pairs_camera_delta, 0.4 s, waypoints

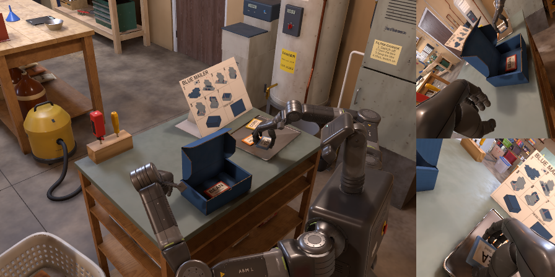R 250 23 1704, -4 83 56, -89 -28 36, 54, tips 15 11 124, 21 79 125, 4 80 126, -13 78 122, -28 75 109. L -143 197 1263, -4 76 65, -26 62 -74, 24, tips 15 -27 125, 21 -66 126, 4 -66 126, -13 -67 122, -28 -69 109. Base. Camera 1874, 2 -83 -55

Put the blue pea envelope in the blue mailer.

R: position x=+0 y=-26 z=-18 grip=-15 thumb thumb_x=+1 thumb_y=+13 thumb_z=-1 index index_x=+0 index_y=-6 index_z=-1 middle middle_x=+0 middle_y=-4 middle_z=-1 ring ring_x=+0 ring_y=-1 ring_z=+0 | L: position x=+0 y=+0 z=+0 rotation rx=+0.0 ry=+0.0 rz=-0.1 grip=+1 thumb thumb_x=+0 thumb_y=+0 thumb_z=+0 middle middle_x=+0 middle_y=-1 middle_z=+0 little little_x=+0 little_y=+0 little_z=+0 | base forward=+0 left=+0 turn_left=+0.0
